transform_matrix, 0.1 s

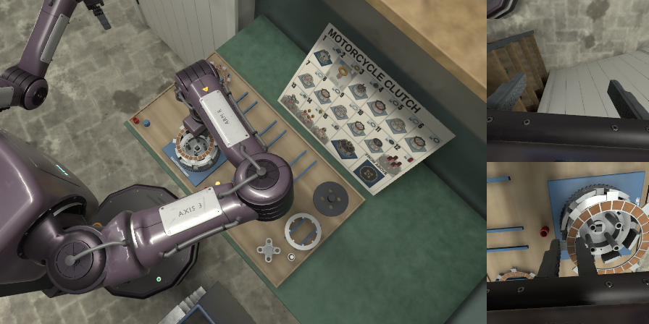R 444 -132 111, 0 0 -100, -98 18 0, 20. L 545 371 125, 0 0 -100, 50 87 0, 110. Base. Camera 221 -412 1056, 21 15 -97, 60 -80 1
right matrix: -0.178 -0.984 0.000 0.444 -0.984 0.178 -0.003 -0.132 0.003 0.000 -1.000 0.111; gripper: 0.020
left matrix: -0.866 0.500 -0.001 0.545 0.500 0.866 0.004 0.371 0.003 0.003 -1.000 0.125; gripper: 0.110
base: 0.000 0.000 0.000

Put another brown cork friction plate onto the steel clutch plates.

right matrix: -0.177 -0.984 -0.002 0.442 -0.984 0.177 0.000 -0.130 0.000 0.002 -1.000 0.109; gripper: 0.000
left matrix: -0.866 0.500 -0.001 0.545 0.500 0.866 0.007 0.370 0.004 0.005 -1.000 0.126
